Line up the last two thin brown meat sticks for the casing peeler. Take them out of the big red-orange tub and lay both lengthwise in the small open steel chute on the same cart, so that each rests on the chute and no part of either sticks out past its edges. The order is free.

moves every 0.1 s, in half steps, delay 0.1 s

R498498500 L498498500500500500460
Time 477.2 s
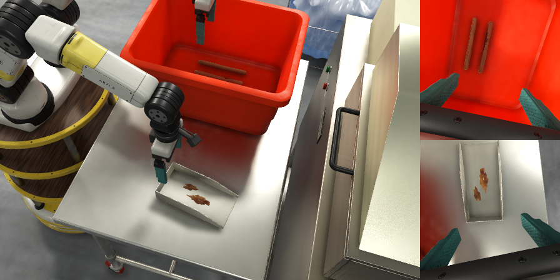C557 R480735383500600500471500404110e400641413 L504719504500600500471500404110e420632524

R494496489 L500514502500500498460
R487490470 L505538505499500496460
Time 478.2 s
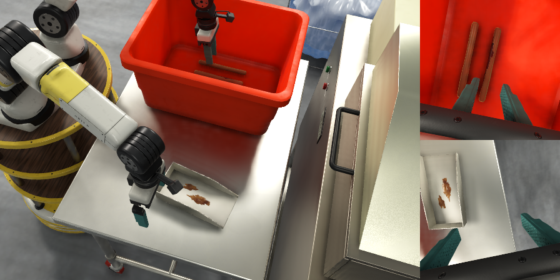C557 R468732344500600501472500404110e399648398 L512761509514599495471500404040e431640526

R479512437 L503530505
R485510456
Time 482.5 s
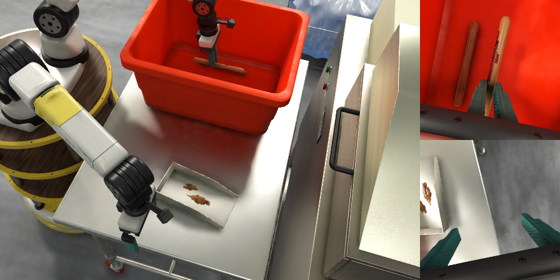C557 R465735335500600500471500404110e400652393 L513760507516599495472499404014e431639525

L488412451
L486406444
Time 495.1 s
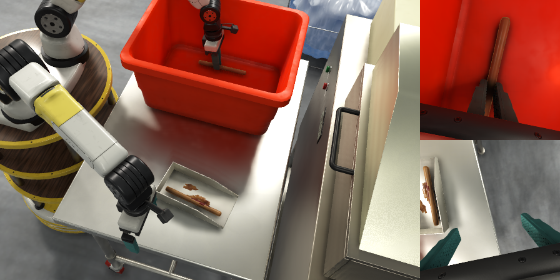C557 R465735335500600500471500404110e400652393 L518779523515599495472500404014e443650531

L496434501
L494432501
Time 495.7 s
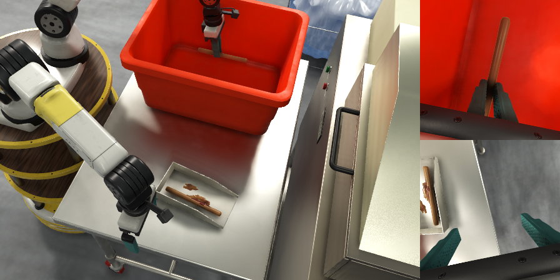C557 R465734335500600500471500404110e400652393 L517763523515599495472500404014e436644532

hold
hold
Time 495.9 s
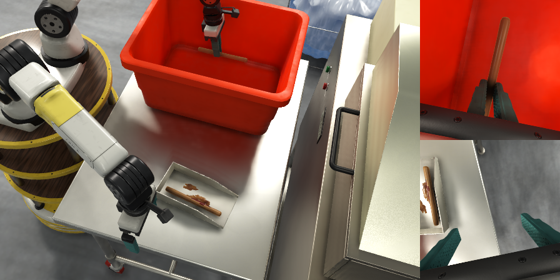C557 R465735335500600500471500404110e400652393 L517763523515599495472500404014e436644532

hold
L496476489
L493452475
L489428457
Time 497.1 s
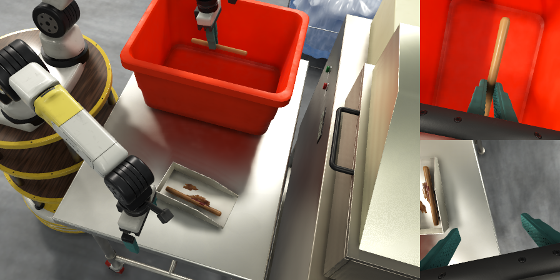C557 R465735335500600500471500404110e400652393 L510724492515599495469500405014e418632521

L478436415500506500500
L477440409
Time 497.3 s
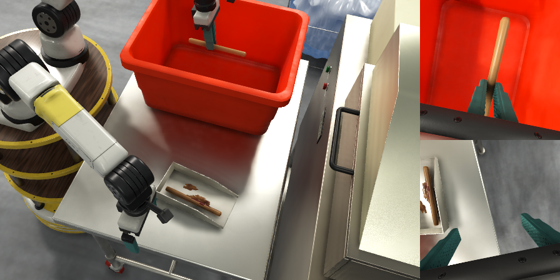C557 R465735335500600500471500404110e400652393 L508717483516599495467501406014e417631519

L476446407500504502500
L475454403500504500500
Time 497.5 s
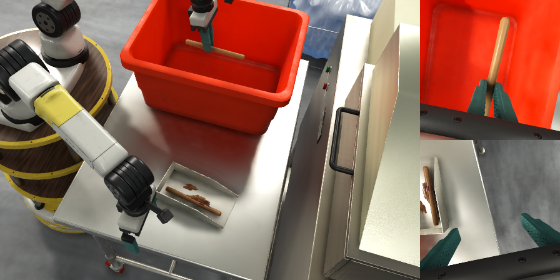C557 R465735335500600500471500404110e400652393 L505709470515599495465501406014e417631515

L475462401500504500500
L475470399500504500500
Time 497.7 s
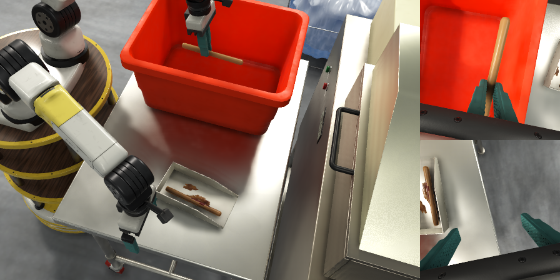C557 R465735335500600500471500404110e400652393 L502705459515599495464501407014e418632510

L474482395498504500500
L474496395498504500500
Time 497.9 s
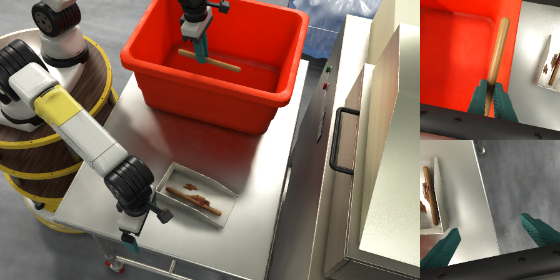C557 R465735335500600500471500404110e400652393 L500703450515599495463501407014e419634505

L474508397500504500500
L475522399500504498500
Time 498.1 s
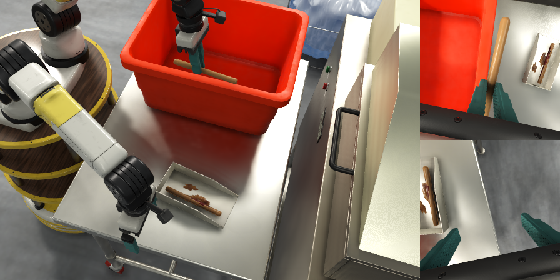C557 R465735335500600500471500404110e400652393 L498703438514599495462501408014e421636498

L473536401500504498500
L474548407498506500500
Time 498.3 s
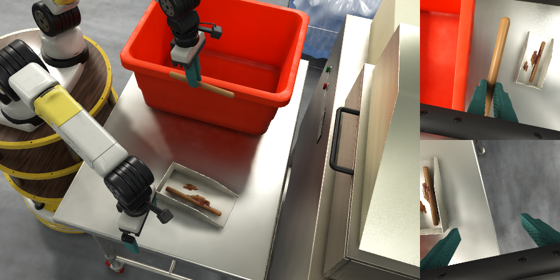C557 R465735335500600500471500404110e400652393 L494708424515599495460501408014e422639491

L477560413
L481570420498504500500
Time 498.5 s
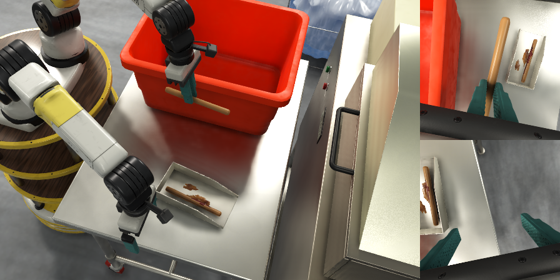C557 R465735335500600500471500404110e400652393 L492712417514599494458501409014e424643485

L481576428500504500500
L482582434500504498500
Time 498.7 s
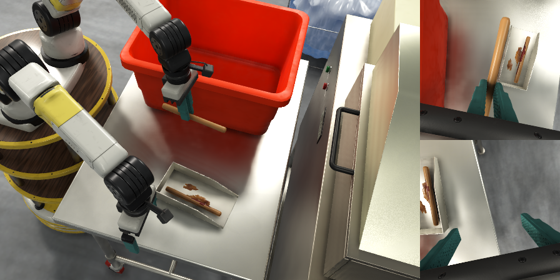C557 R465735335500600500471500404110e400652393 L490721408514599494457501410014e426647479

L483586440
L485586450498502500500
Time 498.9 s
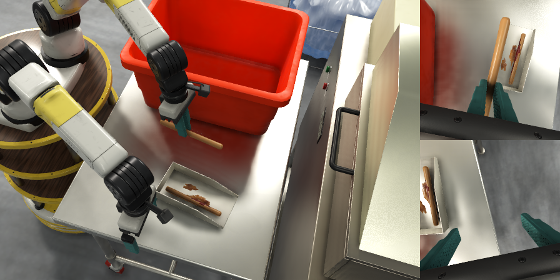C557 R465735335500600500471500404110e400652393 L489730400514599494456501410014e427651473

L489580457
L491564469
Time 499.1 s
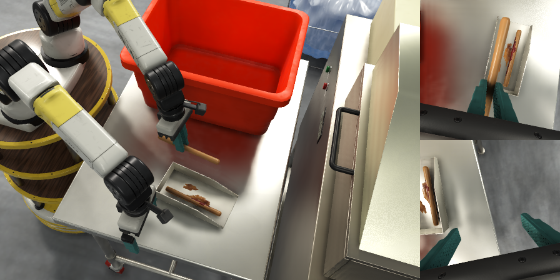C557 R465735335500600500471500404110e400652393 L487742394514599494456501410014e428655469

L492542481
L495520495
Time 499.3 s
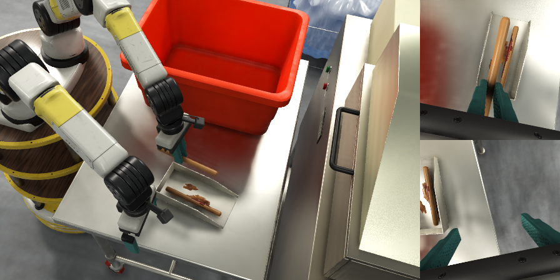C557 R465735335500600500471500404110e400652393 L487746391514599494456501410014e429658466

hold
hold
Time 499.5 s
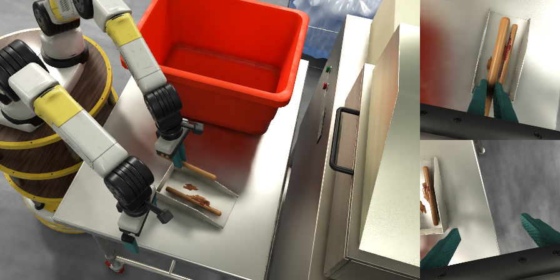C557 R465735335500600500471500404110e400652393 L486748391514599494456501410014e429658466

hold
hold
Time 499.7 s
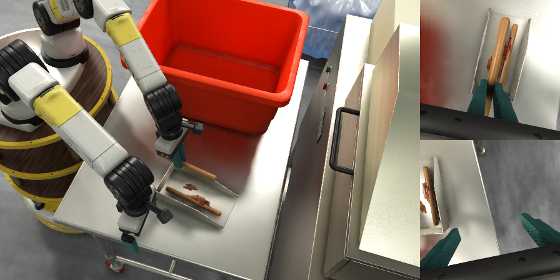C557 R465735335500600500471500404110e400652393 L486748391514599494456500410014e429658466

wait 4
L512518498
L527542490500500498500
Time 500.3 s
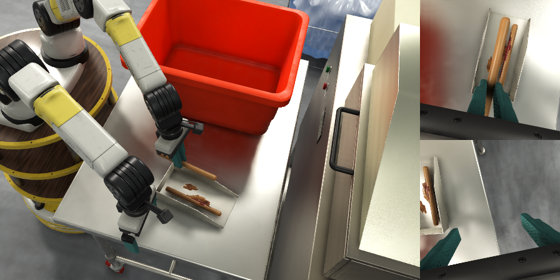C557 R465735335500600500471500404110e400652393 L487749390514599493456500410014e429659466

L538568486
L541580483
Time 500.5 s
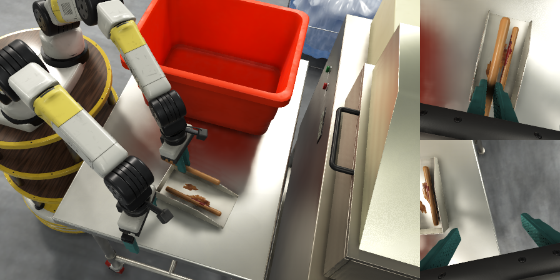C557 R465735335500600500471500404110e400652393 L492756389514599494455501410014e432665463

L534586489
L519582494
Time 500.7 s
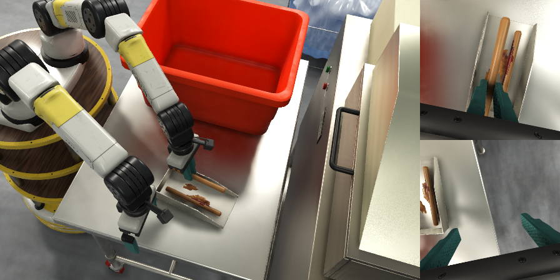C557 R465735335500600500471500404110e400652393 L496766387514599494456501410014e436673459

L508570498e522546489
L502556500
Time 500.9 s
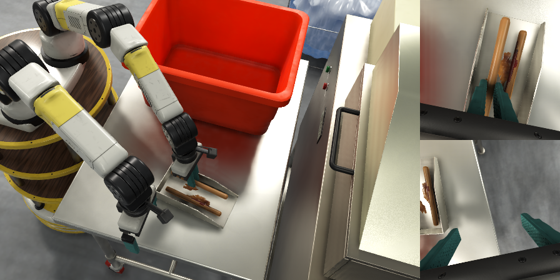C557 R465735335500600500471500404110e399652393 L497776386514599494456501410014e438678458

L498540502
L497526503
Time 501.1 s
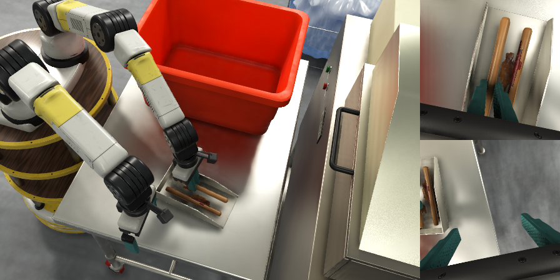C557 R465735335500600500471500404110e399652393 L497780386514599494456501410014e438680458

L498510502
L498502502
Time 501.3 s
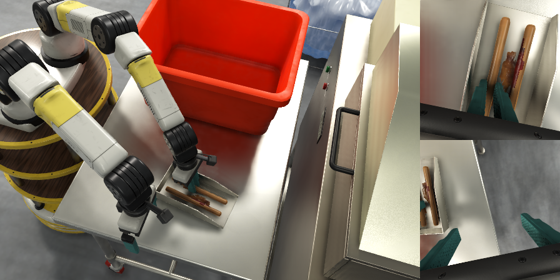C557 R465735335500600500471500404110e399652393 L497781386515599494456501410014e439681457

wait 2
L497498503498500500511
hold
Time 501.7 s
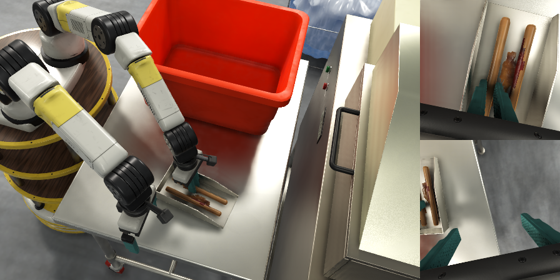C557 R465735335500600500471500404110e400652393 L497781386514599493456500410014e439680458

L498498502500500500500
hold
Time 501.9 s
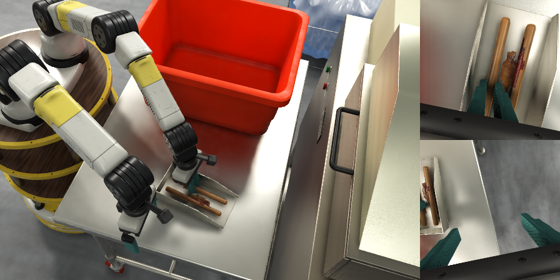C557 R465735335500600500471500404110e400652393 L497781386514599493456500410025e439681458

hold
hold
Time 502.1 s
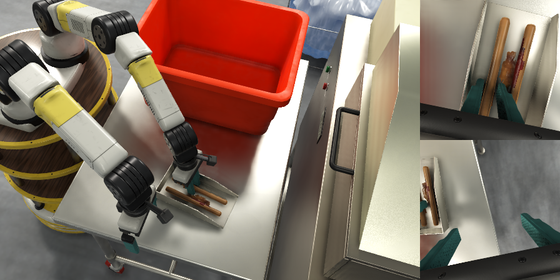C557 R465735335500600500471500404110e400652393 L497781386514599493456500410025e439681458

L498486502
L498462502
L495434503
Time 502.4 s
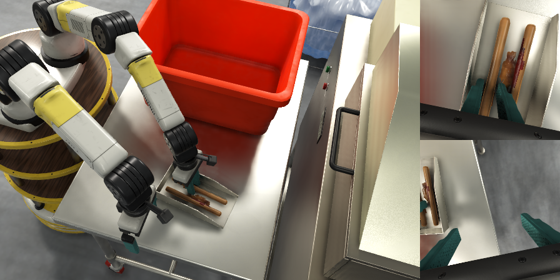C557 R465735335500600500471500404110e400652393 L497778386514599493456500410025e438679458

L490408502
L482396502
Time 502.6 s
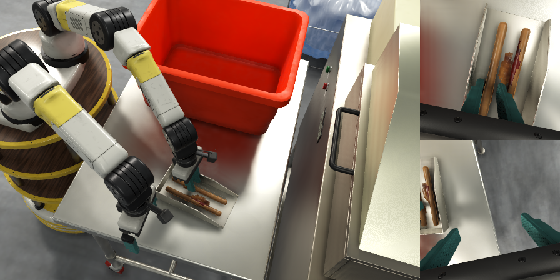C557 R465735335500600500471500404110e399652393 L496768386514599493456500410025e437674460

L469396500
L462404502
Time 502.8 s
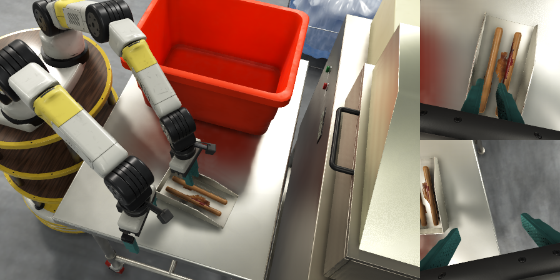C557 R465735335500600500471500404110e400652393 L494760386515599493456500410025e434668461

L459412500
L465428501
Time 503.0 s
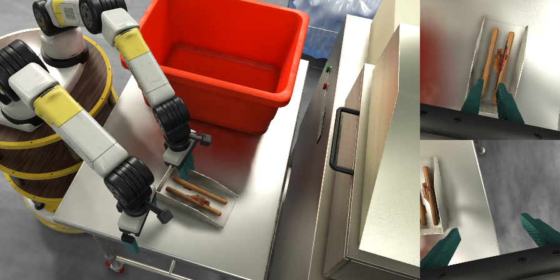C557 R465735335500600500471500404110e400652393 L490749386515599493456500410025e430663463

L476448501
L484470503
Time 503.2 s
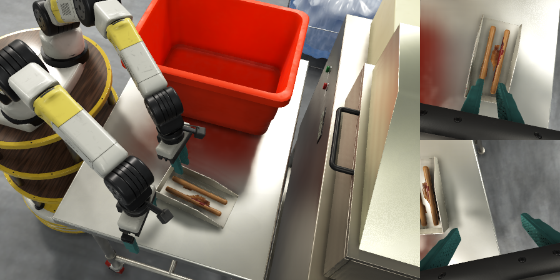C557 R465735335500600500471500404110e400652393 L486741386514599493456500410025e428660464

hold
hold
